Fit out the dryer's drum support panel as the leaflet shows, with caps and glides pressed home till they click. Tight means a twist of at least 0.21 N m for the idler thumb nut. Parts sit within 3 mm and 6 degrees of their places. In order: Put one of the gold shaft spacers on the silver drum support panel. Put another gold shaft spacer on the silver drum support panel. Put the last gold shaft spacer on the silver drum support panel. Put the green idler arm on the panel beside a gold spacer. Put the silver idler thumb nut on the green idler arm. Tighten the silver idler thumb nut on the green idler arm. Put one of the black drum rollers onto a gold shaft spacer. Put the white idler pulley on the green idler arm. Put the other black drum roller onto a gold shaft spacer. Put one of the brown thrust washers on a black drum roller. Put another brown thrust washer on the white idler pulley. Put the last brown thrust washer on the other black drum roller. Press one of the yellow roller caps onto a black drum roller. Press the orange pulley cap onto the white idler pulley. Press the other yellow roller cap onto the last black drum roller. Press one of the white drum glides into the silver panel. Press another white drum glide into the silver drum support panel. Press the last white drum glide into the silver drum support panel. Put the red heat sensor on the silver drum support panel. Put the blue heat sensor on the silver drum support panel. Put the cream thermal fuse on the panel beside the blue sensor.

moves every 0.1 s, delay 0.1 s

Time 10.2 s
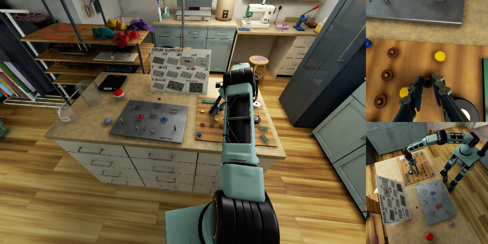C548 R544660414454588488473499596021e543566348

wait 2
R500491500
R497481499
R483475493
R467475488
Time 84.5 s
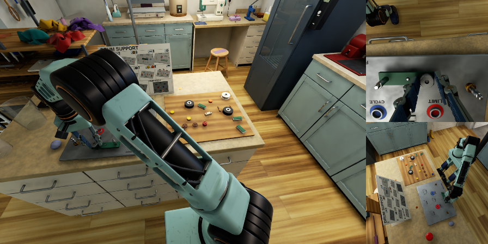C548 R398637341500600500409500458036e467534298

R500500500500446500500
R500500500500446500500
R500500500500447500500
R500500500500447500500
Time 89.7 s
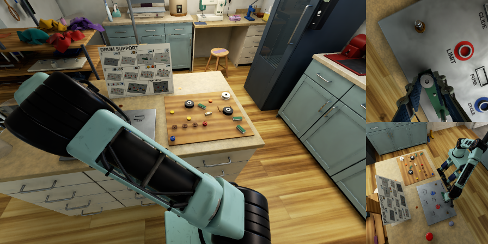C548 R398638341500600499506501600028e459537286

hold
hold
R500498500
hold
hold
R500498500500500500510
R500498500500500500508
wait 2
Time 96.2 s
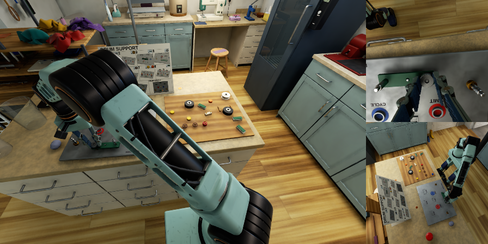C548 R398638341499600500402499482028e466534297

R500499499500553500500
R500499499500552500500
R500499499500553500500e490504486
R500499499500553500500
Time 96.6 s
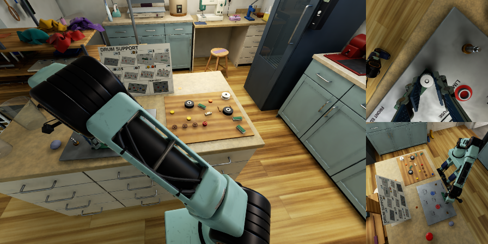C548 R398638341499600500420500560028e463534292

R499499499500554500500
R499499499500553499500
R499499499500540499500
R499499500500519500500
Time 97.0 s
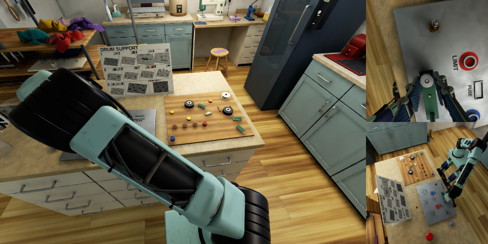C548 R398638341500600499489501599028e459536286

hold
hold
R499498500500499500510
R499498500500499500508
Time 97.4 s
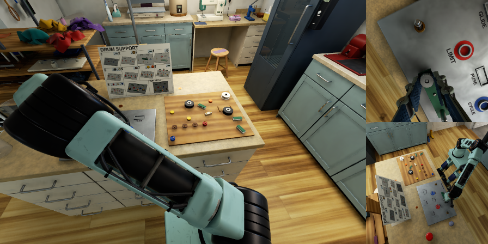C548 R398638341500600499506501600028e458537285

hold
hold
R501501500500497500500
R501501500500479500500
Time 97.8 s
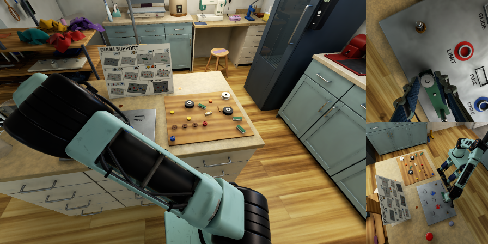C548 R398637341500600499506501600036e458537286

R500501500500461500500
R500500501500453500500
R500500500500451500500
R501500500500451500500
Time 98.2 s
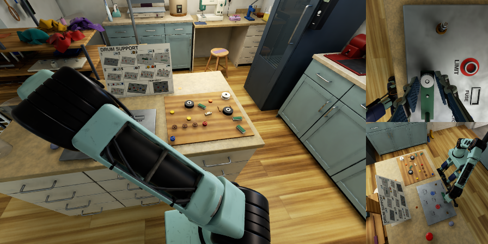C548 R398637341500600500458500591036e460536288

R500500500499451500500
R500500500499451500500
R500500500500452500500
R500500500500452500500
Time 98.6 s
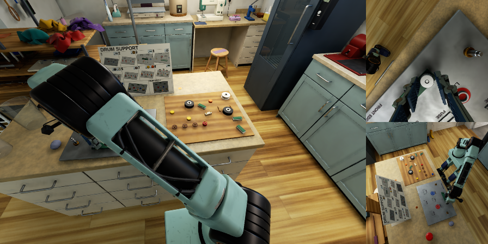C548 R398637341500600499407500537036e464534293

R500500500500451500500
R500500500499451500500
R500500500499451500500
R500500501500451500500
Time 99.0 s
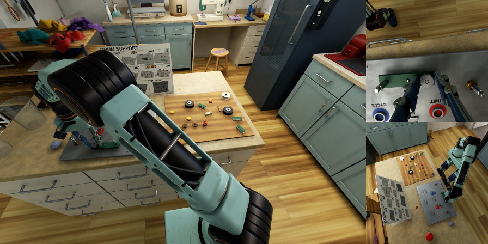C548 R398637341500600499407500464036e466534298

R500500500500451500500
R500500500500451500500
R500500500500451500500
R500500500499451500500
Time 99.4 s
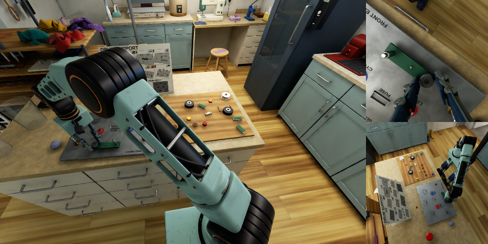C548 R398637341500600500456500410036e469534303

R500500500499455500500
R500501500500472500500
hold
hold
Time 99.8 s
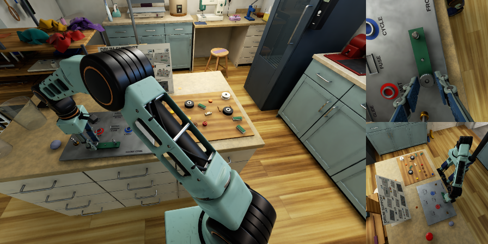C548 R398637341500600499516499401036e472535306

R500500500500500500483
hold
hold
hold
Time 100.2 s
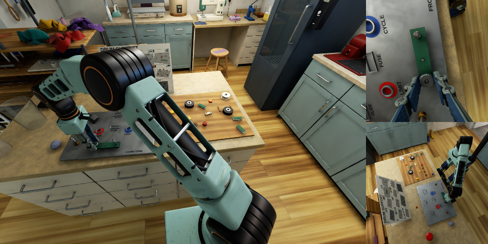C548 R398637341500600500517500401029e472535307

hold
hold
R501500500500504500500
R501500500500521500500
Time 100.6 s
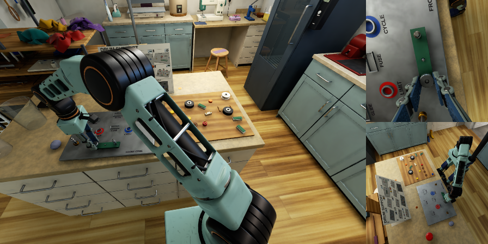C548 R398637341500600500517500401028e472535306

R500500500500539500500
R500500500500547500500
R500499500500548500500e492498486
R500499499500548500500
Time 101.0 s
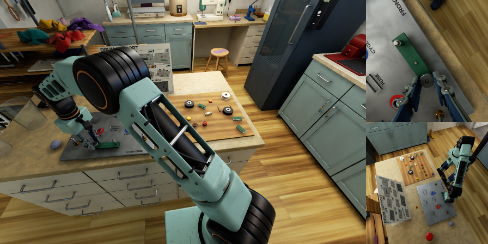C548 R398638341500600499468499405028e470534304

R500499499500548500500
R500499499500547500500
R500499499500548500500
R500499499500548500500
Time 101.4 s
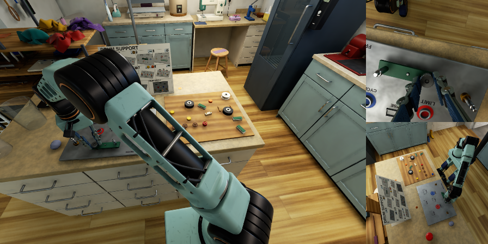C548 R398638341500600499413499451028e467534298

R500499499500548500500
R500499499500548500500
R500499499500546500500
R500499499500536500500
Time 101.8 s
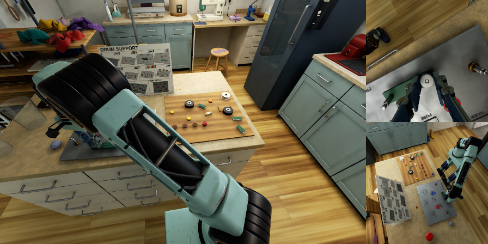C548 R398638341499600499403500522028e464534294

R500499499500526500500
R500499499500521500500
R500499499500520500500
R500499499500520500500
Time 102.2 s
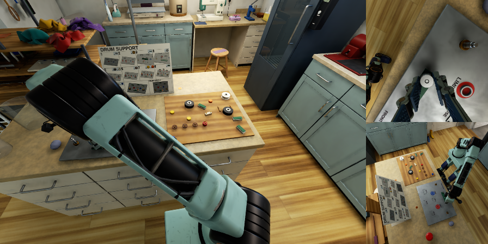C548 R398638341499600499422500563028e462535291

R500499499500518500500
R500499499500511500500
hold
hold
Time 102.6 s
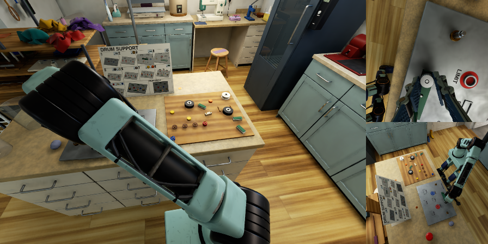C548 R398638341499600500439500580028e462535290

R500498500500508500500
R500498500500514500500
R500498500500510500500
hold
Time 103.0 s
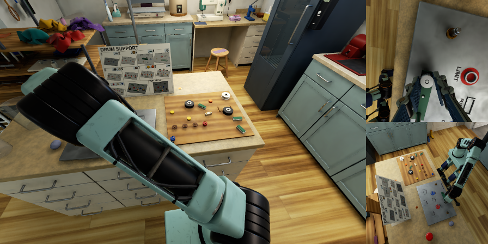C548 R398638341499600500448500586028e461535289

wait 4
R501497500
hold
hold
R501497500500514500500
R501497500500526500500
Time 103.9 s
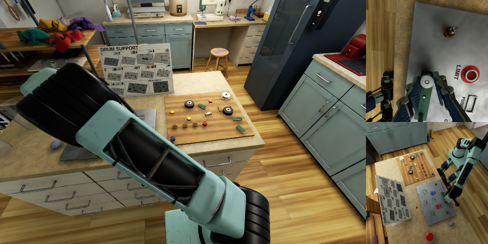C548 R398638341499600500451500587027e461535289

R501497500500520500500
hold
hold
R500497500500501500510
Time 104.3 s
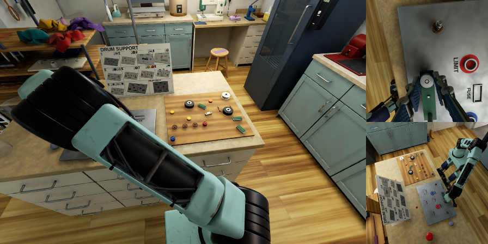C548 R398638341500600500473500596028e460536287

R500497500500501500509
hold
hold
R500500500
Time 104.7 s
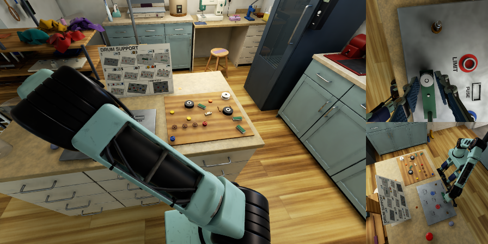C548 R398637341499600500474500597037e460536288

R501492500
R503482501500500500535
R515475505500501502500
R529475511499502503500
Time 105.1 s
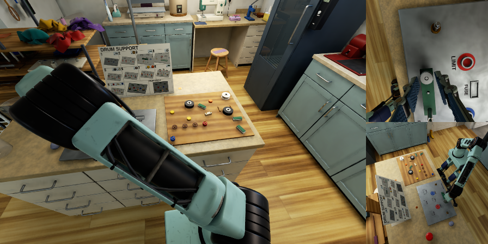C548 R399633341499600500474500597037e461534287

R542480516499503504500
R546488517499503504500
R549493517498503503500
R550494518498503503500
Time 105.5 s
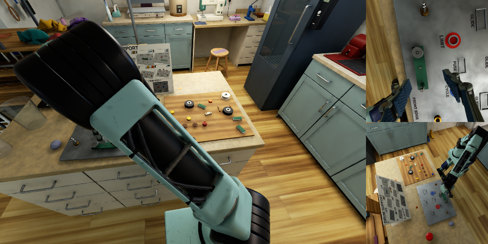C548 R417624348493600499479500598072e477520288

R550495519499504503500
R550494518499504504500
R549494518499503504500e524488503
R549495519499503503500
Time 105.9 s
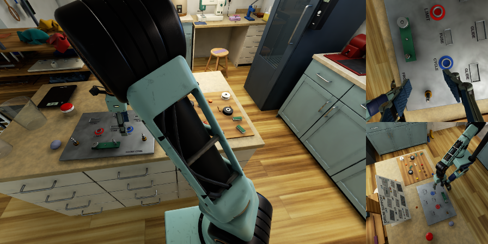C548 R437622356487599498483500599072e487514290

R549496518499503503500
R550496518500504503500
R550496518500504504500
R550497519499503504500
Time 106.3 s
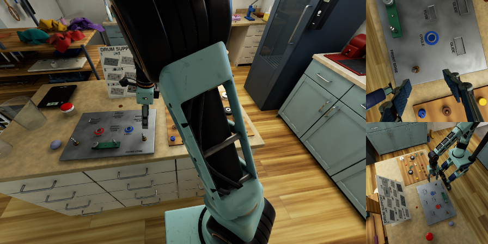C548 R459620364481598498489500599072e497510292

R550498520499503504500
R549500518499503503500
R550501518500504503500
R550502518500504504500
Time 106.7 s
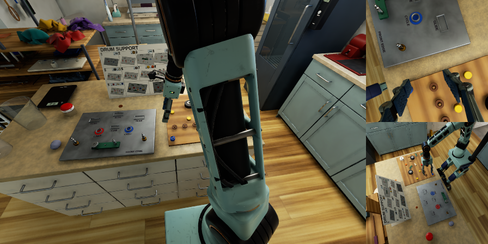C548 R480619372474597498493500600072e505509297

R550503518500503504500
R549503519500503504500
R549504519500504503500
R549505518500504503500
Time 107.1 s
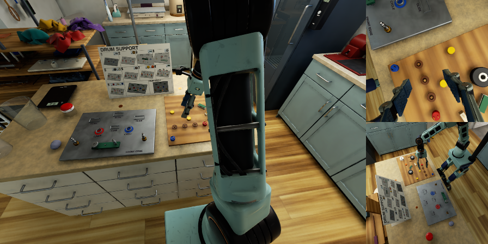C548 R503620381468595499498500600072e512512305

R549506518500503504500e516514525
R549506519500503504500e518516526
R549507519501504504500e522517526
R549507518501504504500e525519525
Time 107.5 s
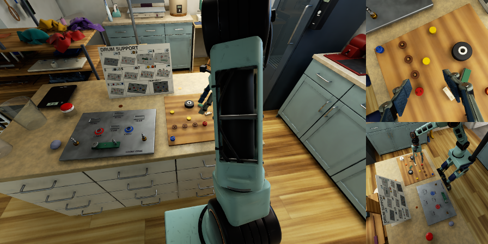C548 R524623389462593501504501600072e520518317

R549506518501503504500
R549506518501503504500
R546507517501504504500
R542508516501504503500
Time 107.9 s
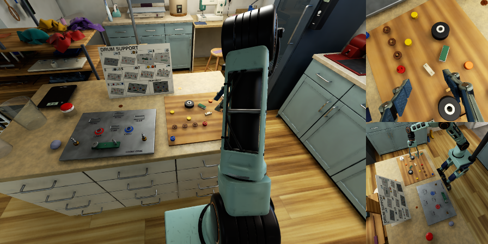C548 R546625397456590504509500600072e533527327

R534510513501502502500
R525511510500501501500
R515511506
R507510503501501500500
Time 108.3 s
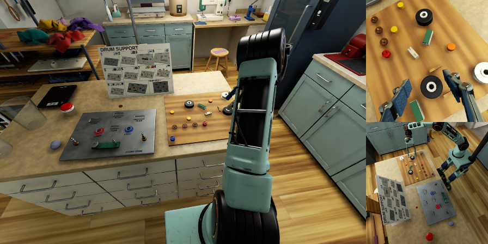C548 R562629403453588505512501599072e544538334

R502506501
hold
hold
hold
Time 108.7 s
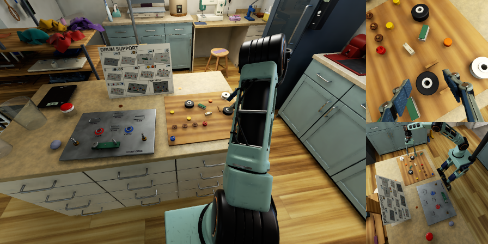C548 R564632404453588506513500599072e546540335

hold
hold
R500501499
R500502499
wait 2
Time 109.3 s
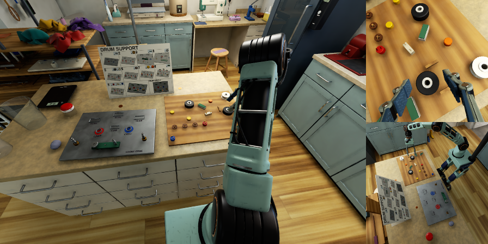C548 R564633404453588506513500599072e546539335

hold
R500503499
R500507498
R500513498
R500517498
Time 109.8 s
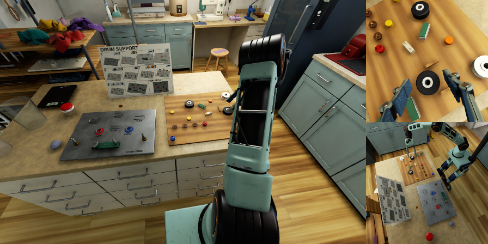C548 R564635403453588506513500599072e546540335

R500517499
R500514499
R500510500
R500505500
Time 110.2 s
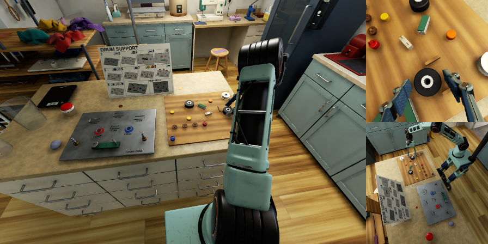C548 R563642403453588506513500599072e546542337

R500502500
hold
R500500500500500500480
hold
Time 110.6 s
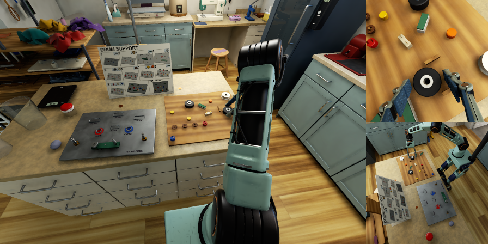C548 R564643403453588506513500599072e546543337

hold
hold
hold
hold
R500500500500500500493
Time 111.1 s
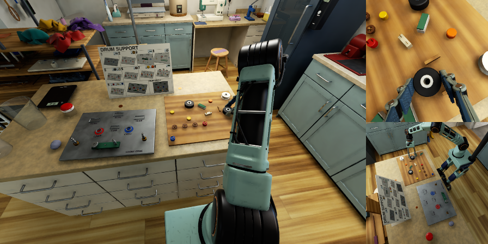C548 R564643403453588506513500599057e546543337

R500500500500500500504
hold
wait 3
R500491500
R497481499
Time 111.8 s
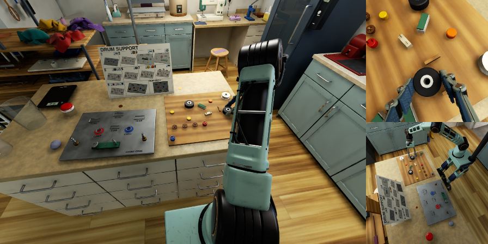C548 R564643403453588506513500599057e546543337

R483477495e484482492
R467479490500499500500e474476488
R456484488
R452491486499499500500
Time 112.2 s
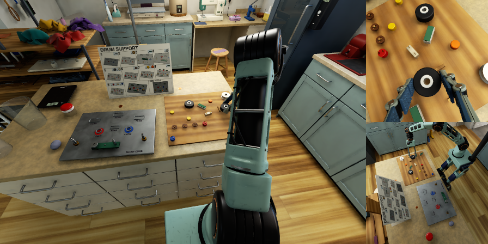C548 R556634400453588507513499599057e540535333

R450495486
R449496485499498500500
R450497485
R450497486
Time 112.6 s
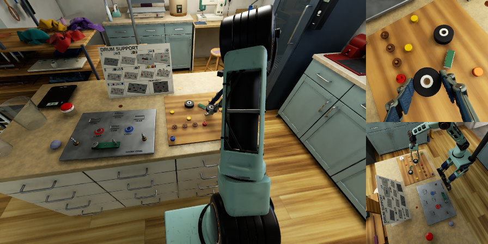C548 R534631394453588505511500599057e528525325

R450497486500499501500
R451496485
R449496485500498500500
R450497486
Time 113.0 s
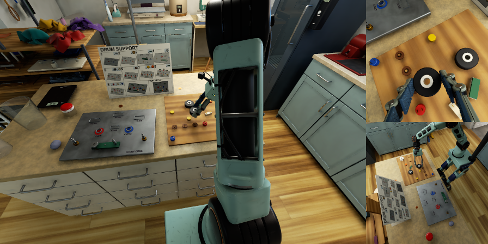C548 R512630387453588505510500600057e519518317

R450497486e481492484
R450496485500499501500
R451496485
R450497486500499501500
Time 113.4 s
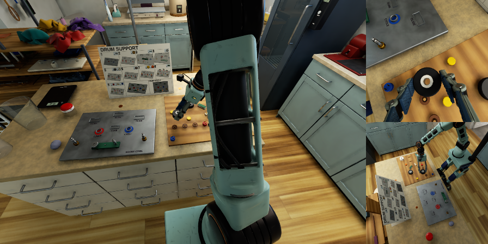C548 R490629381453588504508500600057e512514309

R449497486499498500500
R450496486
R450496485
R450497485501499501500
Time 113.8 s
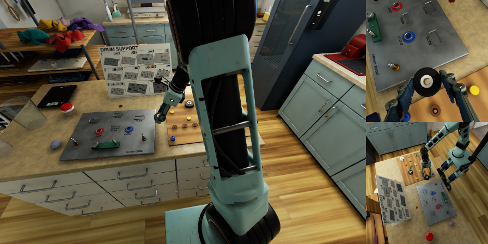C548 R468627374453588502506501600057e506512303

R450497486
R450496486500499500500
R450496485500499500500
R450497485500499501500
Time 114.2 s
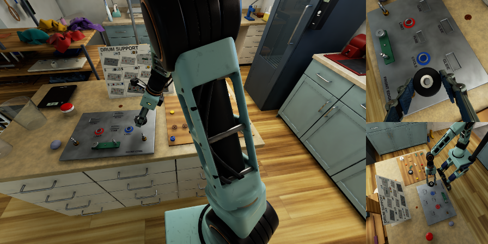C548 R445626368453588502505500600057e499512299

R450497486500499501500
R450497486e478507492
R450497486500499500500
R450496485
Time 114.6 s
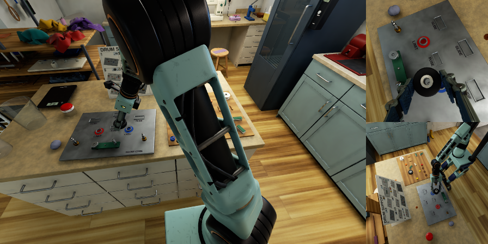C548 R420625360453588501503501600057e488516295

R450496486501499501500
R450496486501499501500
R450497485500499501500
R451497485500499501500
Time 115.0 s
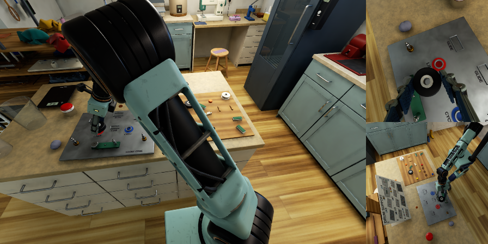C548 R398623354454589500501501600057e478521293

R453497486500499501500
R458499488
R464503490500499501500
R473506493
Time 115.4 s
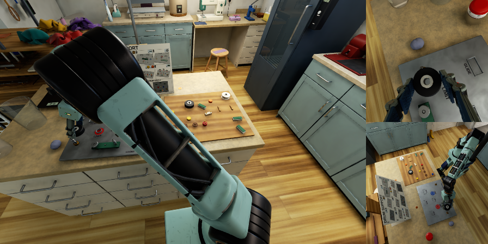C548 R380622348454589499500501600057e470527292

R484507495
R493507498
R498505499
hold
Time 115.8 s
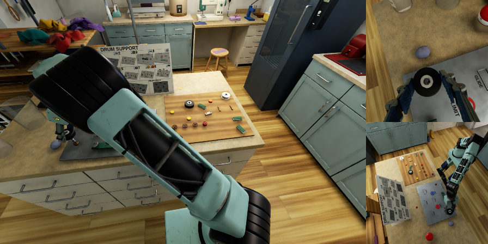C548 R372625346453588499500501600057e466531292

hold
hold
R500501501
R500503500
R500505500
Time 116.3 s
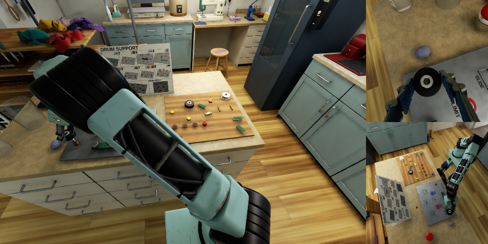C548 R372626346453588499500501600057e465532292

R500506500501500500500
R500505500
R500505499
R501506500
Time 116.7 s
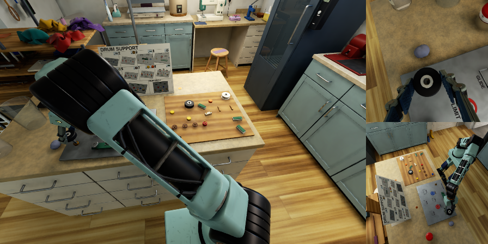C548 R372628346453588500499500600057e465532292

R501506500
R500506500
R500506500
R500505501
